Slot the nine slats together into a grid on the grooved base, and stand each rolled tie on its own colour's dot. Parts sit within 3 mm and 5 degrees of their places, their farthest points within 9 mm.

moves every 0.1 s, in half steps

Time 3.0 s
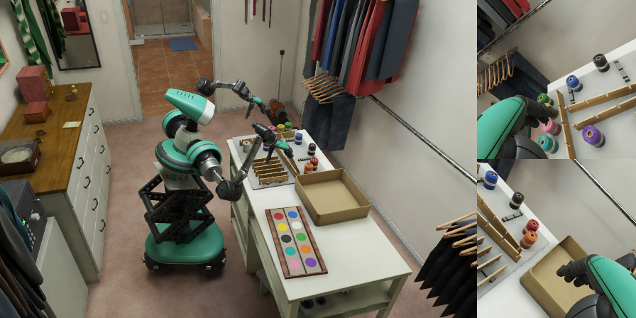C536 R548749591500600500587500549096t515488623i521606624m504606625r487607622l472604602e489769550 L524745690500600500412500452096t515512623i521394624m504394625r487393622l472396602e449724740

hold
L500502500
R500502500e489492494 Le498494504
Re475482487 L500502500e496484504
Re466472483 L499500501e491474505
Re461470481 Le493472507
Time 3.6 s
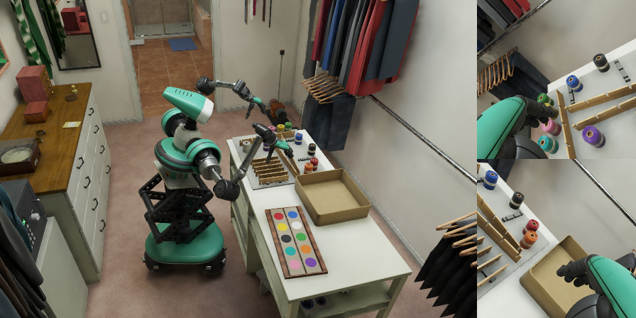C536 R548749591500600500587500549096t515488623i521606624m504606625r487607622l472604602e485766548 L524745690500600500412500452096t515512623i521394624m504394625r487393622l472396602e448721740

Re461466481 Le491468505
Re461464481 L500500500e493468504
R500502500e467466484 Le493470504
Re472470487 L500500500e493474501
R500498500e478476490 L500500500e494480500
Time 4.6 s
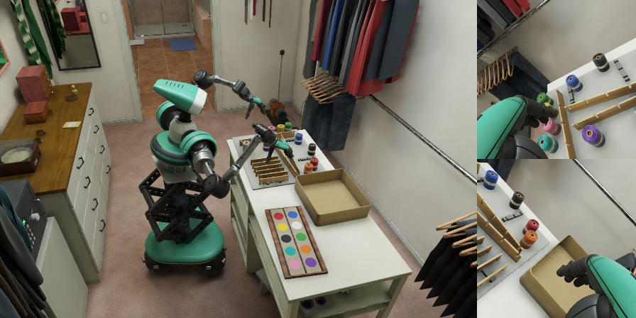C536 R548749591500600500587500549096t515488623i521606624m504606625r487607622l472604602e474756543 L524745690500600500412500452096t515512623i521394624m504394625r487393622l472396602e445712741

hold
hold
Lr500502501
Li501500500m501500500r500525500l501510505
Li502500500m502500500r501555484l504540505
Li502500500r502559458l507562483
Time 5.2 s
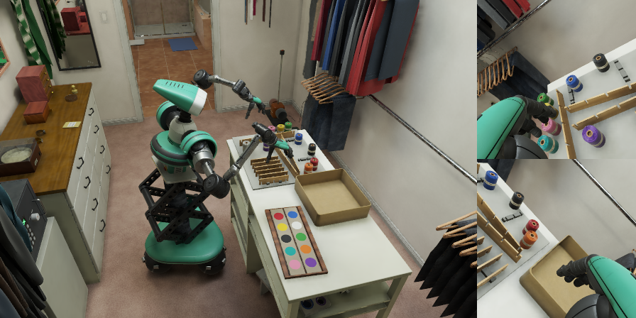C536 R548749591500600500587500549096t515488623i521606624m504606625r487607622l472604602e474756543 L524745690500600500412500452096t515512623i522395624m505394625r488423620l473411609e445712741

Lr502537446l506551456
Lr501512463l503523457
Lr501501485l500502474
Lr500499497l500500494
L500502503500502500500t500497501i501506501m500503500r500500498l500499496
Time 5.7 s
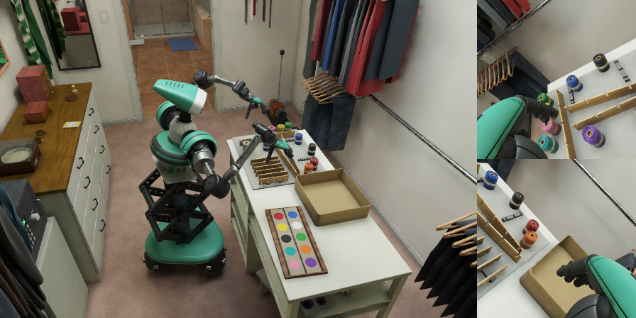C536 R548749591500600500587500549096t515488623i521606624m504606625r487607622l472604602e474756543 L524745690500600500412500452096t515512623i523394624m506394625r490460567l478461562e445712741

L504514507500508500500t500491501i501512501m500509500r500500499
L509530516500518500500t500489501i500514501m500512500
L514550528500534500500t500489500i500512500m500512500
L518564535500546497500t500488500i500511500m500512500
L519570539500554497500t500487500i500511500m500512500
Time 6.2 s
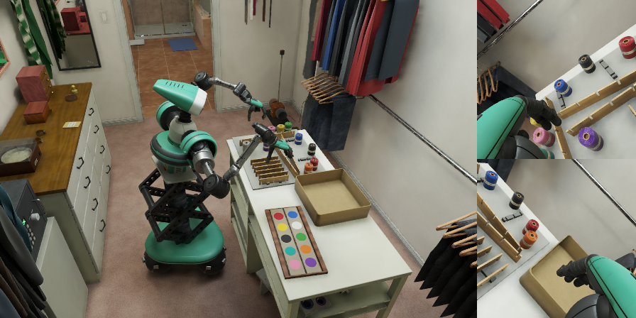C536 R548749591500600500587500549096t515488623i521606624m504606625r487607622l472604602e474756543 L527754695501600500404501473071t515497624i524413626m506410625r490460566l478461560e444719750

L518568538499560499500t500486500i500511500m500512500e484562563
L518566535499562499500t500488500i500512500m500512500e484562554
L518564532500560497500t500490500i500512500m500512500e486560545
L518560532500560497500t500491500i500512500m500512500e490562536
L518558535499562499500t500491500i500506500m500510500
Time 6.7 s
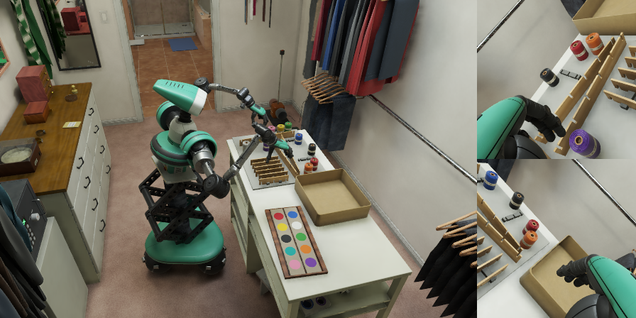C536 R548749591500600500587500549096t515488623i521606624m504606625r487607622l472604602e474756543 L532772704502600500403502526034t515479624i524432626m506429625r490460566l478461560e441735763

L519546539499562499500t500491500i500504500m500505500
L523536547499562499500t500497500m500503500
L530524554499562496500
L535522560499562496500t500495499i499503499m500504499r500500499l501500499
L535532560500562497500t500498500i500500499m501501500r501500500l501500500
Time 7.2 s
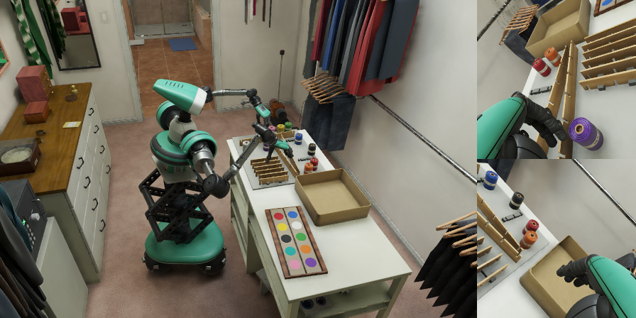C536 R548749591500600500587500549096t515488623i521606624m504606625r487607622l472604602e474756543 L539780717503600497431504573021t515472624i524436626m506436625r490460566l478461559e445750763

L531544556500560500500i500499500r500500501
L522558539500552500500m500499500r500500501
L514560525500544497500
L506552513500530497500
L501536507501516499500
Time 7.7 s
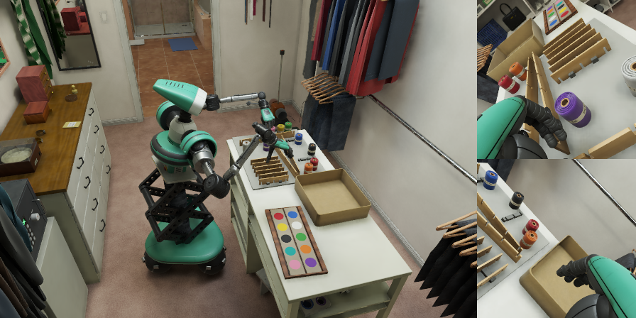C536 R548749591500600500587500549096t515488623i521606624m504606625r487607622l472604602e474756543 L544794726502600495468506594020t515471624i524435625m506436625r490460567l479461560e456757751

L500518503
L500504500500502500500
hold
hold
L501508501
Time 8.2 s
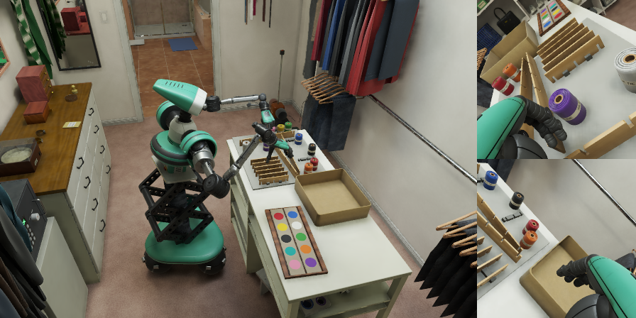C536 R548749591500600500587500549096t515488623i521606624m504606625r487607622l472604602e474756543 L544796726502600495470506595020t515471624i524435626m506436625r490460567l479461560e457758749

L503516503
L503524500e501504499
L501528499e499506501
L500532500
L500530500
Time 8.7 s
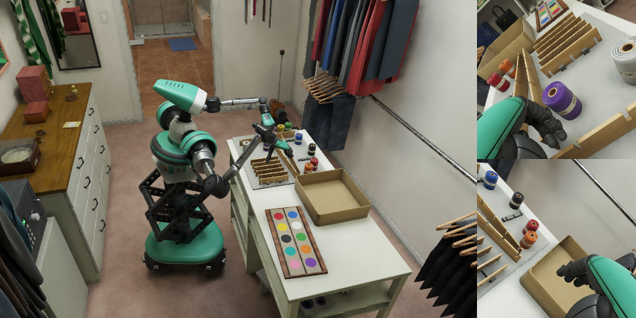C536 R548749591500600500587500549096t515488623i521606624m504606625r487607622l472604602e474756543 L545803726502600495470505595020t515471624i524435626m506436625r490460567l479461560e457760749

L500524500
L500514500
hold
hold
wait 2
L500500500t500497500i500503500m500502500
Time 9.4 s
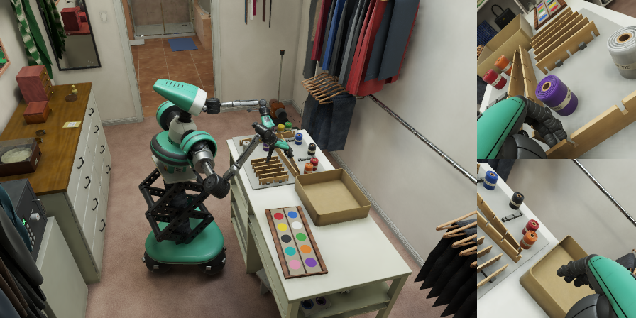C536 R548749591500600500587500549096t515488623i521606624m504606625r487607622l472604602e474756543 L545806726502600495470505595020t515471624i524436626m506436625r490460567l479461560e457762749

Lt500494500i500505500m500504500
Li500506500m500504500
Lt500495500i500506500m500504500
Lt500495500i500506500m500504500
Lt500495500i500506500m500504500
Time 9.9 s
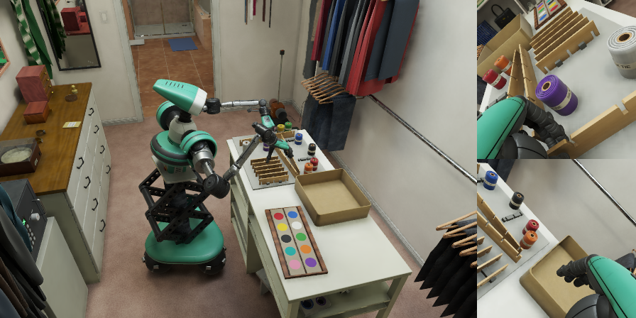C536 R548749591500600500587500549096t515488623i521606624m504606625r487607622l472604602e474756543 L545807726502600495470505595005t515463625i524444626m506442625r490460567l479461560e457762749

Lt500495500i500506500m500505500
Lt500500499i500501499m500505500
Lt500500499m500505500
Lt500491497i499506498m500501499r500500499
Lt501484496i498508498m500502498r500500497l500500498
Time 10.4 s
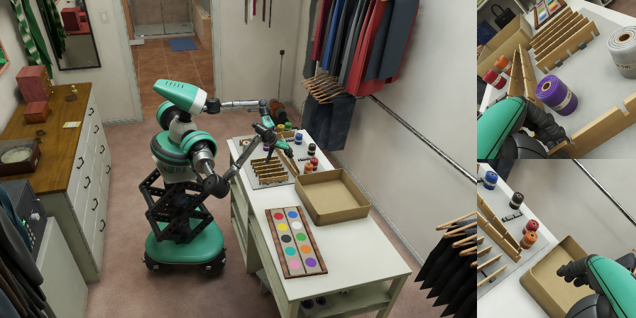C536 R548749591500600500587500549096t515488623i521606624m504606625r487607622l472604602e474756543 L545806726502600495470505595002t515463625i524447626m506446625r490460566l479461559e458762749

Lt502480494i498510497m500504497
L499496501t502483494r500500497l501500497
L500484500i497511496m499506497r500500497
L500466500r500500497l501500498
L499442499m499508496r500500497l500500498
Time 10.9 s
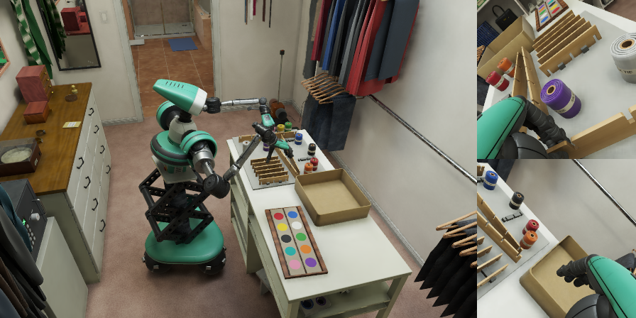C536 R548749591500600500587500549096t515488623i521606624m504606625r487607622l472604602e474756543 L545802726502600495470505595000t514461625i524447626m506444626r490460561l479460556e458761749

L499422499
L500404500m500507496r500500497l500500498
L500400500
L500410500r500499498l500499498
L500424500
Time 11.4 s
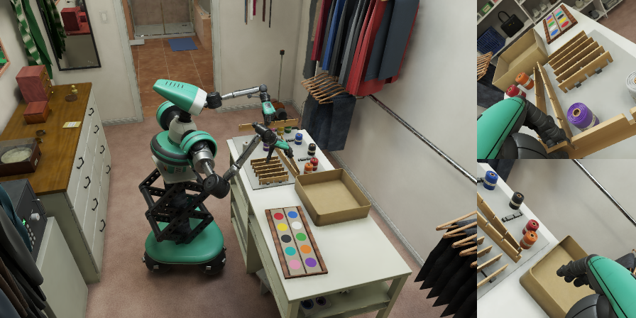C536 R548749591500600500587500549096t515488623i521606624m504606625r487607622l472604602e474756543 L545779726502600495470505595000t514461625i524447626m507445625r491460558l479460553e459750746

L499442499
L499460499t504484495r499499499l500499499
L500480500
hold
Lr500499499l500499499
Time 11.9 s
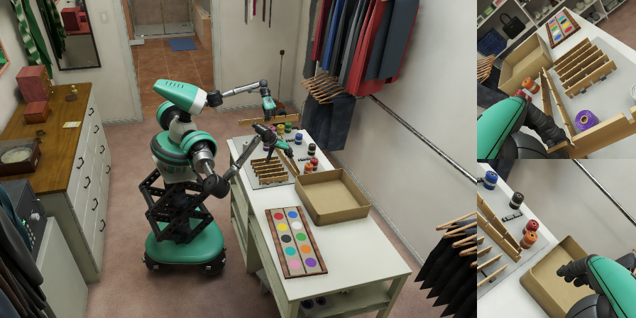C536 R548749591500600500587500549096t515488623i521606624m504606625r487607622l472604602e474756543 L545772726502600495470505595000t515461625i524447626m507445625r490459557l478459552e461745742

hold
hold
B499497498
B498493495
B497487491
B495481488
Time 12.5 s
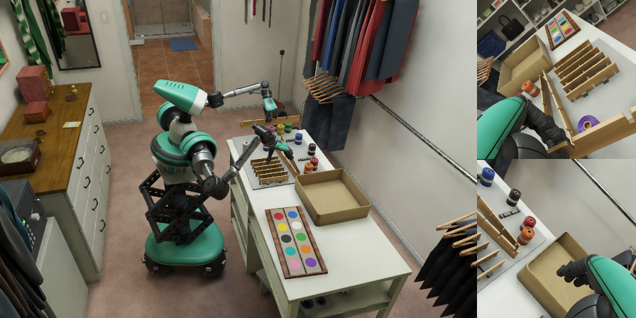C536 R548749585500600500588500547096t515488623i521606624m504606625r487607622l472604602e474756540 L547772720502600494472506596000t515461625i524447626m507445625r490458556l478458551e463745739

B493475484
B492471481
B491467477
R499500499 B489462475
B488458472
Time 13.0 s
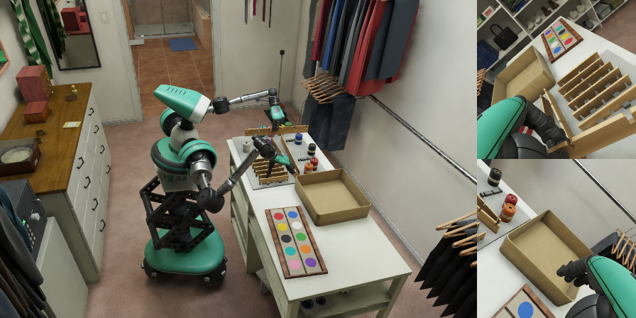C536 R546749557500600500591500540096t515488623i521606624m504606625r487607622l472604602e469756519 L555772692501600494479506598000t515461625i524447626m507445625r490458556l478458551e472745718

B487455470
B486452468
B485449466
B484447465
B484446463
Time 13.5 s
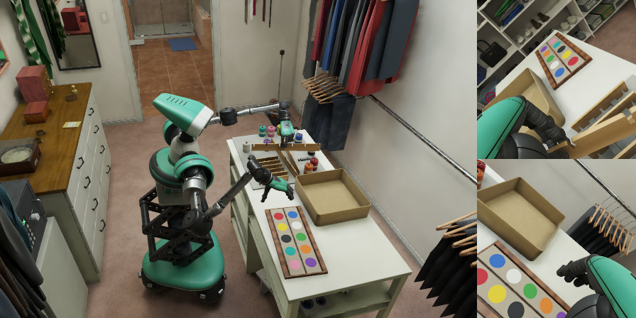C536 R539749514500600500596500529096t515488623i521606624m504606625r487607622l472604602e458756487 L564772647500600495491506599000t515461625i524447626m507445625r490458556l478458551e484745684

B484445463
Lt505484494i497511496r500499499 B484445463
B483445464
B484446464
B484447464
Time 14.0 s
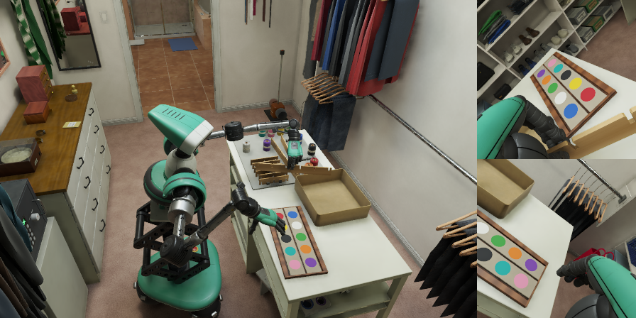C536 R524749468500600500599500516096t515488623i521606624m504606625r487607622l472604602e441756453 L567772597500600495505505600000t515462625i524447626m507445625r490457555l478458551e493745644

B485449466
B486452468
B487455470
B488459472
B489463475
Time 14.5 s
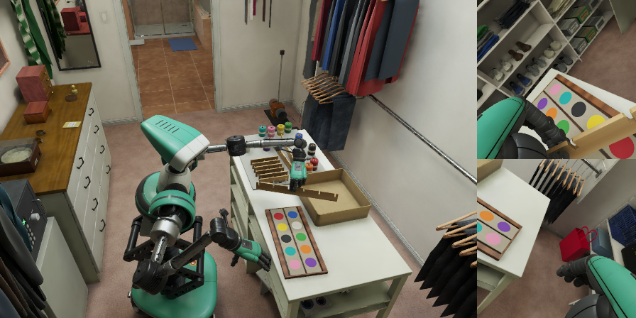C536 R508749432500600500600500505096t515488623i521606624m504606625r487607622l472604602e422756425 L565772555499600495516505599000t515462625i524447626m507445625r490457555l478458551e497745609

B491467478
B492471481
B494476484
B495482488
Lm499506497 B497487491
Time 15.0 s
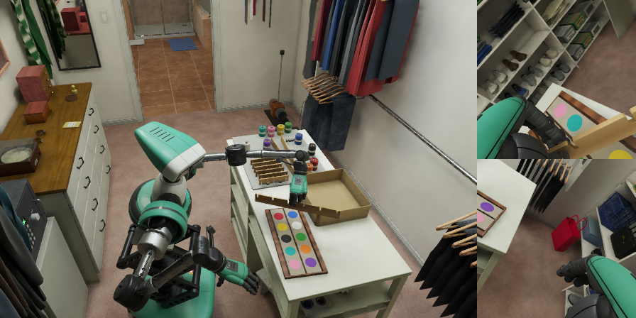C536 R498749413500600500600500499096t515488623i521606624m504606625r487607622l472604602e411756410 L562772533499600495521505598000t515462625i524447626m507445625r490457555l478458551e497745589

B498493495
hold
hold
hold
hold
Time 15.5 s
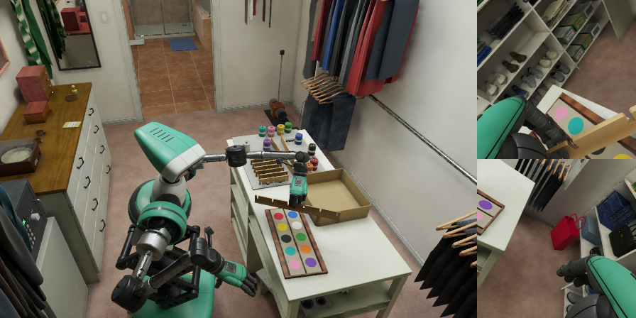C536 R497749413500600500600500499096t515488623i521606624m504606625r487607622l472604602e409756408 L562772531499600495522506597000t515462625i524447626m506445625r490457555l478458551e497745587

hold
L496484496500490500500
L492472491500476500500
L483466478500460500500
L472472463500448500500
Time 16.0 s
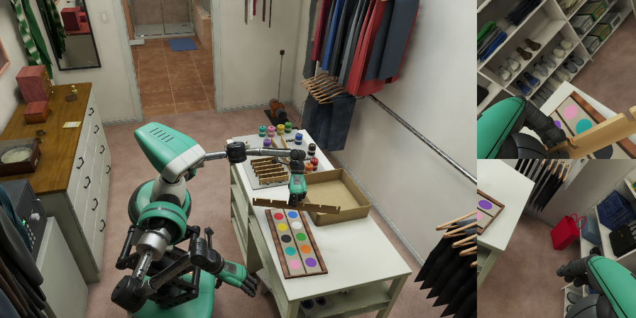C536 R497749412500600500600500499096t515488623i521606624m504606625r487607622l472604602e409756408 L559767528500600495502505600000t515462625i524447626m506445625r490457555l478458551e497745595

L464482451499440499500
L463494450499436499500e490488558
L464510454499434501500i497511495m500505498e486480547
L468524461499434501500
L476536470499434501500
